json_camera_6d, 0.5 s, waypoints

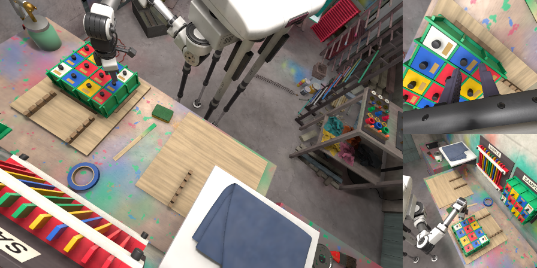R -357 -241 748, -24 34 91, 33 91 -26, 30. Base. Camera 1753, 22 -35 -91
{"arm": {"position": [-0.357, -0.241, 0.748], "rotation": [0.914, -0.240, 0.328, 0.331, 0.907, -0.258], "gripper": 0.030}, "base": [0.000, 0.000, 0.000]}

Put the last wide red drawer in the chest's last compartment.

{"arm": {"position": [-0.283, -0.195, 0.744], "rotation": [0.917, -0.246, 0.315, 0.334, 0.903, -0.269], "gripper": 0.030}, "base": [0.000, 0.000, 0.000]}
